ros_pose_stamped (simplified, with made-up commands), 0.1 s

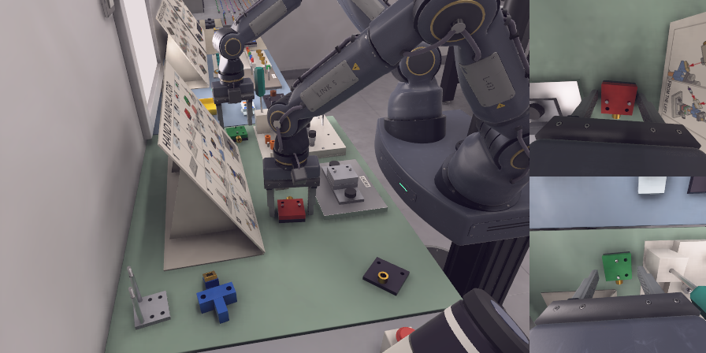R 545 -264 828, 0 0 -100, -100 -7 0, 71. L 459 113 794, 0 0 -100, 99 -12 0, 72. Base. Camera 587 753 1323, -10 -82 -56, -99 14 -4
right_pose: {position: {x: 0.5450, y: -0.2643, z: 0.8281}, orientation: {x: -0.733, y: 0.680, z: 0.001, w: 0.000}}
right_gripper: {position: 0.0706}
left_pose: {position: {x: 0.4590, y: 0.1125, z: 0.7938}, orientation: {x: 0.748, y: 0.663, z: -0.001, w: 0.001}}
left_gripper: {position: 0.0720}
base: {forward: 0.0000, left: 0.0000, turn_left: 0.000}

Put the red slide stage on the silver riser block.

right_pose: {position: {x: 0.5450, y: -0.2643, z: 0.8281}, orientation: {x: -0.733, y: 0.681, z: 0.000, w: 0.001}}
left_pose: {position: {x: 0.4591, y: 0.1120, z: 0.7943}, orientation: {x: 0.748, y: 0.663, z: -0.001, w: 0.001}}
left_gripper: {position: 0.0320}
